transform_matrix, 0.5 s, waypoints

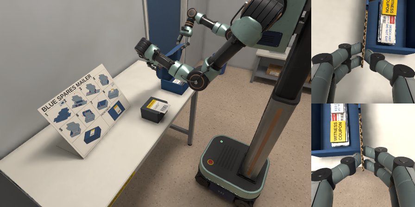R 580 -152 186, 3 59 -81, 100 2 5, 0, tips 0 -8 145, 12 6 146, -12 6 146. L 564 169 186, 10 -58 -81, -99 -10 -5, 0, tips 0 7 145, 12 -7 146, -12 -7 146. Base. Camera -32 981 750, 47 -60 -64, -82 -57 -6
right matrix: -0.042 0.999 0.032 0.580 0.809 0.015 0.588 -0.152 0.587 0.051 -0.808 0.186; gripper: 0.000; thumb: 0.000 -0.008 0.145; index: 0.012 0.006 0.146; middle: -0.012 0.006 0.146
left matrix: 0.055 -0.994 0.099 0.564 -0.806 -0.103 -0.583 0.169 0.589 -0.048 -0.807 0.186; gripper: 0.000; thumb: 0.000 0.007 0.145; index: 0.012 -0.007 0.146; middle: -0.012 -0.007 0.146
base: 0.000 0.000 0.000

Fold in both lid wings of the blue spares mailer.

right matrix: 0.244 0.936 0.252 0.561 0.753 -0.347 0.559 -0.146 0.611 0.053 -0.790 0.185; thumb: 0.000 0.015 0.131; index: 0.012 -0.010 0.137; middle: -0.012 -0.014 0.136
left matrix: 0.320 -0.894 0.313 0.546 -0.722 -0.444 -0.530 0.161 0.613 -0.056 -0.788 0.185; thumb: 0.000 -0.015 0.132; index: 0.012 0.010 0.137; middle: -0.012 0.012 0.136
